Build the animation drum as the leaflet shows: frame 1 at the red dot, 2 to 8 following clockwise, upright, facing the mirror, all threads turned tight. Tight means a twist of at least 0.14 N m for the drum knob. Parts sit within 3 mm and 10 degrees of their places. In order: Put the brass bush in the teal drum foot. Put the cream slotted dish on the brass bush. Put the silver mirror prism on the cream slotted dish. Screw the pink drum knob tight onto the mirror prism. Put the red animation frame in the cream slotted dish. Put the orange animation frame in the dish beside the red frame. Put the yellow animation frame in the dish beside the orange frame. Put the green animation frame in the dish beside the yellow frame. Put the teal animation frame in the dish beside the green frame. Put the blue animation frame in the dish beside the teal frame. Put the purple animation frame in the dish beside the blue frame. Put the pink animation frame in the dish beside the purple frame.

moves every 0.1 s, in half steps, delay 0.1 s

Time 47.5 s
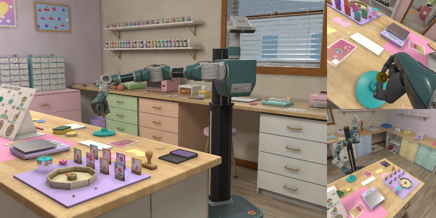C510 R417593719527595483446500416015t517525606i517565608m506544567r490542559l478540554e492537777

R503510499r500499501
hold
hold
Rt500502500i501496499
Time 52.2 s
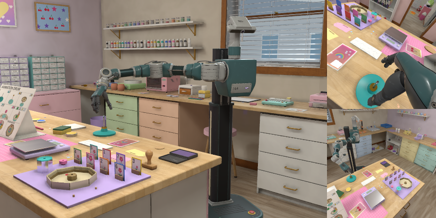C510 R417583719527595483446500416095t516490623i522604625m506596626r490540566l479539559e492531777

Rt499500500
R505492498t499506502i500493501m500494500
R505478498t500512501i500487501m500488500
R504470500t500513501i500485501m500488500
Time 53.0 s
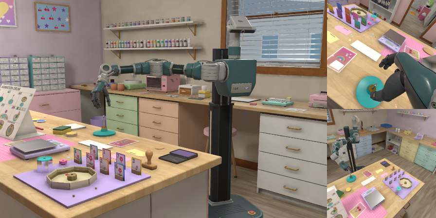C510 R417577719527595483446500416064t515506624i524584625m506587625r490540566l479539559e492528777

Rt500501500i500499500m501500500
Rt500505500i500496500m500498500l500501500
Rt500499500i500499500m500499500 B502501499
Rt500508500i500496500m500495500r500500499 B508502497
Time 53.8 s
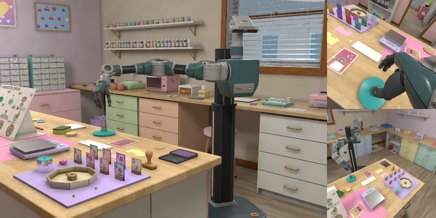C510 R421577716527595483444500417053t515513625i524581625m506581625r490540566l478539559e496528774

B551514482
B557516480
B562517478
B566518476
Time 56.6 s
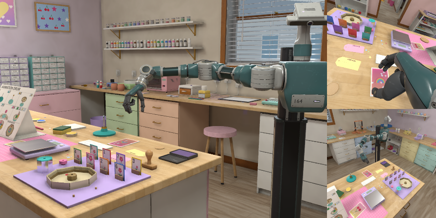C510 R466577674516595473413500450054t515513625i524581625m506581625r490540566l478539559e559528692

B571500445
B570500445
B568500446
B565500450
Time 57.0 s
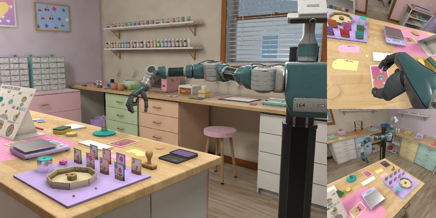C510 R470577674512595470406500465054t515513625i524581625m506581625r490540566l478539559e565528678

B560500454
B554500458
B546500463
B538501470
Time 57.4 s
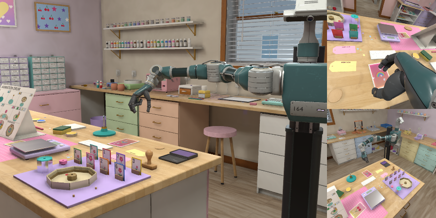C510 R473577674508595469403500476054t515513625i524581625m506581625r490540566l478539559e567528665

B529501478
B520501485
B510501492
hold
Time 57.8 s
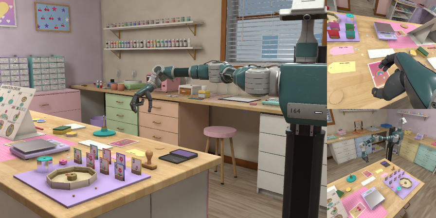C510 R474577674506595469401501483054t515513625i524581625m506581625r490540566l478539559e568528658

hold
hold
hold
hold
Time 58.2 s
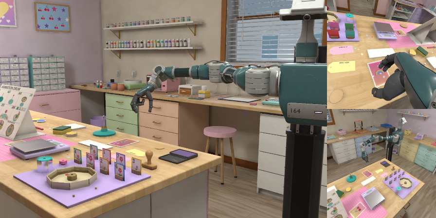C510 R475577674506595469401500483054t515513625i524581625m506581625r490540566l478539559e569528658

R491498472502498501500
R481498445504496502500
R469498415505494503500
R462498396507492503500
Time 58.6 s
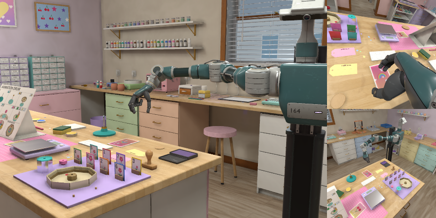C510 R473577669506595470402500482054t515513625i524581625m506581625r490540566l478539559e569527658

R454498380507490503500e470474488
R452498374507490503500e461472484
R451498372507490503500
R451496372507490503500
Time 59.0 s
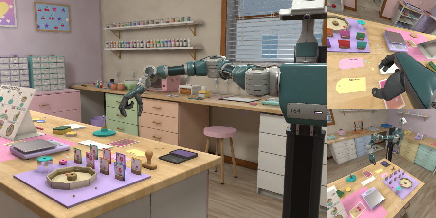C510 R462577643506597476403499475054t515513625i524581625m506581625r490540566l478539559e565522656

R451498372507490503500
R451498372507490503500
R451498372507490503500
R453498373509490504500e426484450
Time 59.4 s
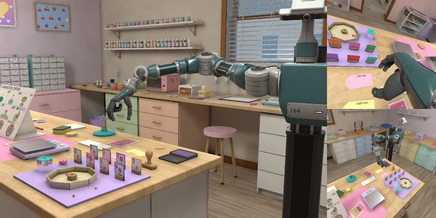C510 R452577617505598482405499468054t515513625i524581625m506581625r490540566l478539559e554517650

R453498373509490504500e426492446
R452498374506490505500e424502441
R450498374506490505500e424516436
R452498374507490503500e425530432
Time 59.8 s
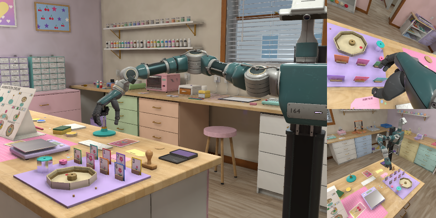C510 R443577595504599487408499462054t515513625i524581625m506581625r490540566l478539559e540515640

R453496373507490503500e425548428
R452498374507490503500
R452498374508490506500
R453500377508490506500
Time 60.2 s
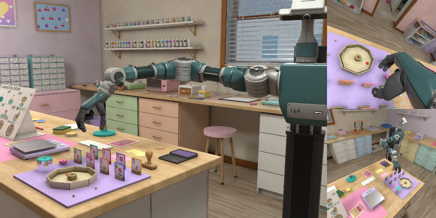C510 R431577566503600493411500454054t515513625i524581625m506581625r490540566l478539559e524523625

R453498377506492505500
R455508382507492503500
R464542402507492503500
R476580427505494504500
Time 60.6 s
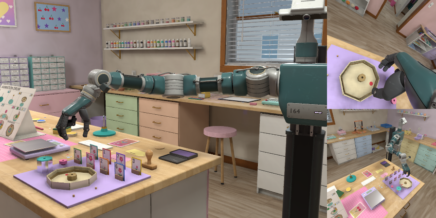C510 R421579541502600498414501448054t515513625i524581625m506581625r490540566l478539559e512539600

R487604465503496503500
R497606492
R503588503
R505564504
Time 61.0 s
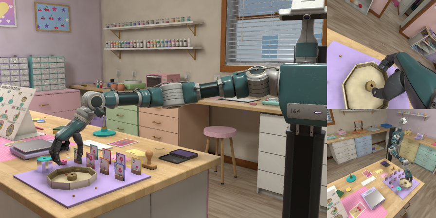C510 R418600534501600500416501446054t515513625i524581625m506581625r490540566l478539559e511548587

R504532500
hold
R504496502
hold
hold
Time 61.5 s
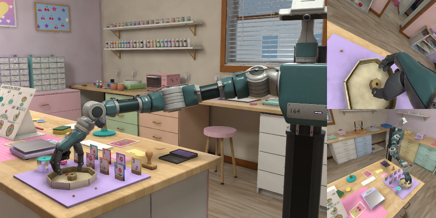C510 R418606534500600500416500446054t515513625i524581625m506581625r490540566l478539559e511551586

hold
R505496503
R509496504
Re497494501
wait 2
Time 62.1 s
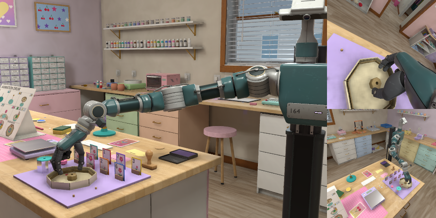C510 R419606534500600500416500446054t515513625i524581625m506581625r490540566l478539559e511550587

R504498500
R505500503t500503500i500497500m500497500
R507508510t500505500i500495500m500495500
R509516515i500495500m500495500
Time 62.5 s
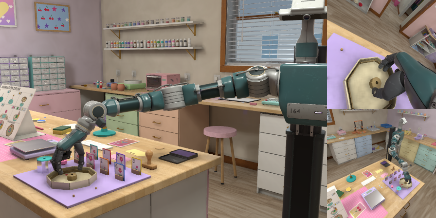C510 R419606535500600500416500446052t515514625i524580625m506580625r490540566l478539559e511550588

R508522512t500505500i500495500m500495500
R506522507t500504500i500495500m500495500
R505518503t500504500i500495500m500495500
R504512500t500504500i500495500m500495500
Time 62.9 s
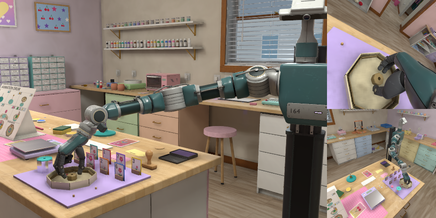C510 R419611537500600500416500446041t515519625i524574625m506574625r490540566l478539559e512551589

Rt500504500i500495500m500495500
Rt500505500i500495500m500495500
Rt500505500i500495500m500495500
Rt499500500i500495500m500499500
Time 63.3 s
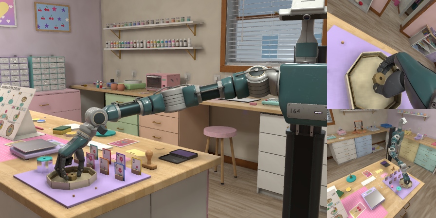C510 R419613536500600500416500446030t515523625i524568625m506568626r490540566l478539559e512552589

Ri500495500
Rt500508498i499498499m500496498r500500499
R506494501t502518496i499496498m500493497r500500497l501500498
R504488502t502519495i499495498m500492497
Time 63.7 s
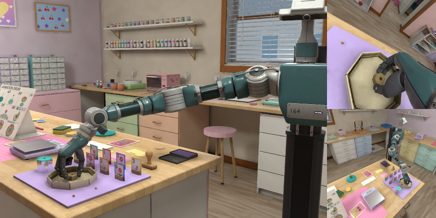C510 R419613536500600500416500446028t515523625i524565625m506567625r490540566l478539559e512552588

R504468502r500500497l501500497
R504446500t500515496i499493498r500500497
R506418501t500516496i499492498m500491497r500500497l500500498
R505402503t500517496m500490497r500500497l500500498
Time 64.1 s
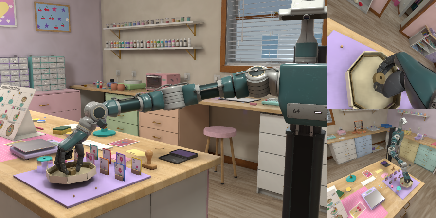C510 R419605536500600500416500446026t516526624i524566625m506567625r490540562l479540556e512550590

R504394502t500519494i499491497m500489496r500500497l500500498
R504402502t501521494i498490497m499488496l500501498
R504424500r500501497l500501498
R504446502l500501498
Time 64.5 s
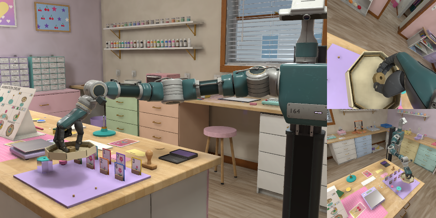C510 R419585536500600500416500446025t516526624i524565625m506567625r490540559l479540553e511544592

R504472502l500501498
Rr499501499
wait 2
Rt500521494r500502499
hold
B496500496
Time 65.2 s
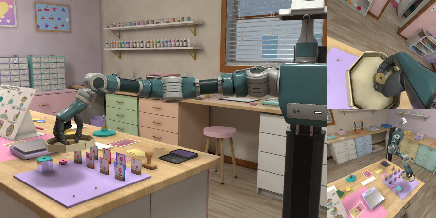C510 R419581536500600500416500446025t516526624i523565625m505567625r490541557l478541551e511542591

B487499485
B474498469
B460497453
B449497441
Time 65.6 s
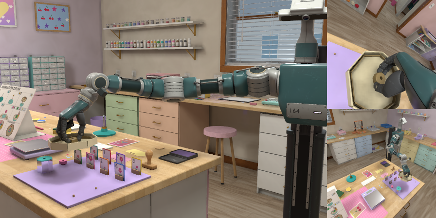C510 R420581548501600501414501449025t516526624i523565625m505567625r490543556l478541551e514542601

B442498432
B437498426
B436498424
B437498426
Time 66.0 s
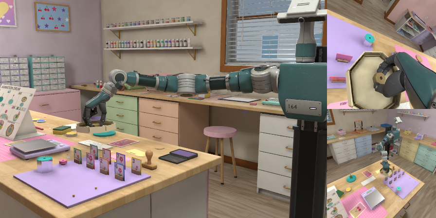C510 R431581611500600500406500467025t516526624i523565625m505567625r490543556l478541551e533542644

B442499431
B448499439
B458498451
Rt499521494i499491498 B470498465
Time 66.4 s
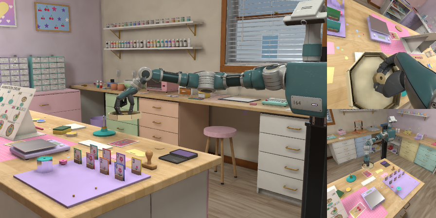C510 R456581673500600500401500486025t516526624i523565625m505567625r490543556l478541551e561542685

B484499480
B495499494
B502494504
B504487509
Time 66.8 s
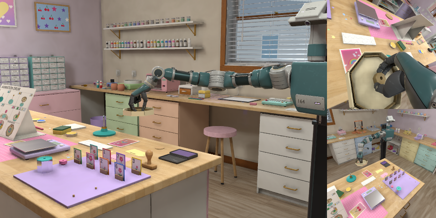C510 R468581694500600500400500493025t514526624i523565625m505567626r490543556l478541551e573542697

B504480512
B504474515
B505468519
B506463523
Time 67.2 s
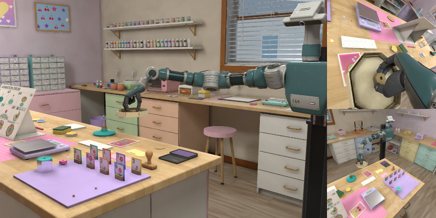C510 R459581691500600500401500490025t514526624i524565625m505567626r490543556l478541551e565542699

B508460526
B509457527
B509455528
B509454529
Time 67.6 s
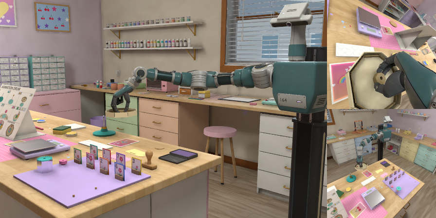C510 R443581688500600500401500483025t514526624i524565625m505567626r490543556l478541551e548542703

B509455528
B509456527
B508459526
B507463524
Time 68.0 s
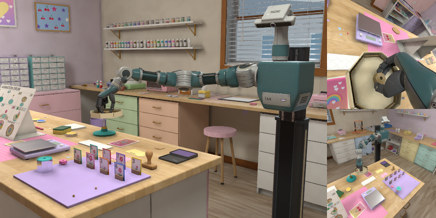C510 R425581683500600500403500475025t514526624i524565625m505567626r490543556l478541551e528542706

B506468520
B505473517
B504479513
B503485509
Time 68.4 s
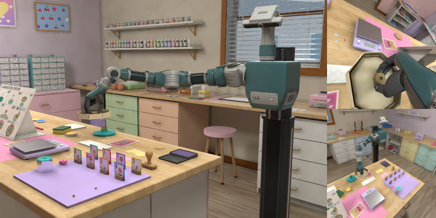C510 R411581677500600500405501469025t514526624i524565625m505567626r490543556l478541551e513542708

B502492505
hold
Rt502521494m500488495
hold
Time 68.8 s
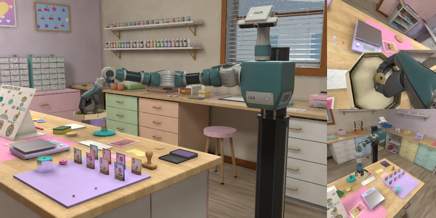C510 R407581675501600500406501467025t514526624i524565625m505567626r490543556l478541551e509542708

hold
hold
hold
hold
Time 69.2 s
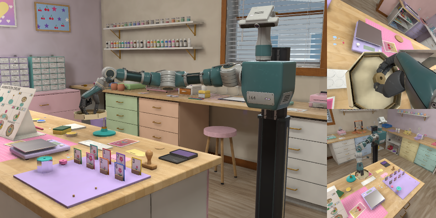C510 R407581675500600500405500467025t515526624i524565625m506567625r490543556l478541551e509542707

R509496515500510500500
R511496534500522500500
R514494555500534500500
R517492567499544502500
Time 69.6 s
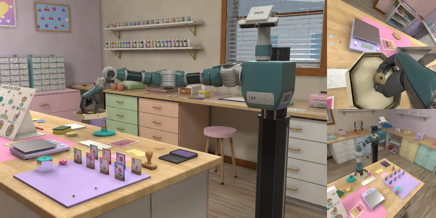C510 R408581679501600500403501474025t515526624i524565625m506567625r490543556l478541551e510542710

R520490580499552502500
R520492584500556500500
R520492586500558500500
R520494584500558500500
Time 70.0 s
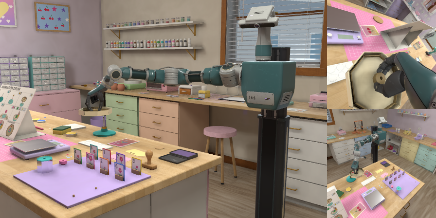C510 R411580694500600500400500509025t515526624i524565625m506567625r490543556l478541551e515538719

R521492587500558500500
R520492586500556500500
R518492581500552500500
R518494570500548500500
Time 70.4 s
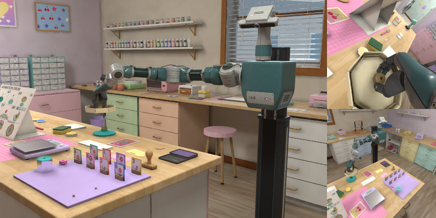C510 R414579712500600500413500549025t515526624i524565625m506567625r490543556l478541551e518535724

R515494553500538500500
R511496538503526499500
R509496519503512499500
R506498505500504500500t500521494i499491497
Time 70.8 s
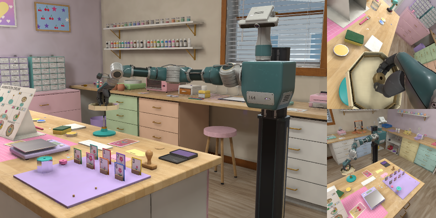C510 R416578724500600499428500570025t515526624i524565625m506567625r490543556l478541551e517535723

hold
hold
hold
hold
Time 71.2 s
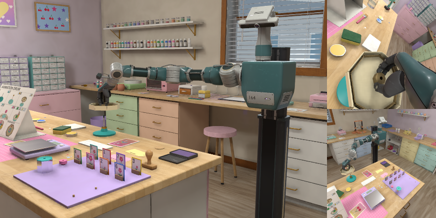C510 R417578725500600500431500572025t515526624i524564625m506567625r490543556l478541551e517535723

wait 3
R503510484502500501500
R504522469503500499500
R503528464503500499500
R502524472503500499500
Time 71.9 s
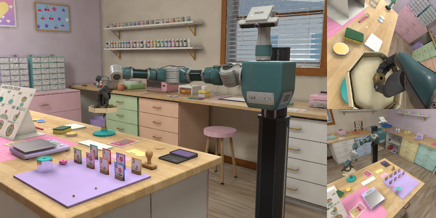C510 R417582721501600501431500572025t515526624i524564625m506567625r490543556l478541551e517536722

R503516484
hold
hold
hold
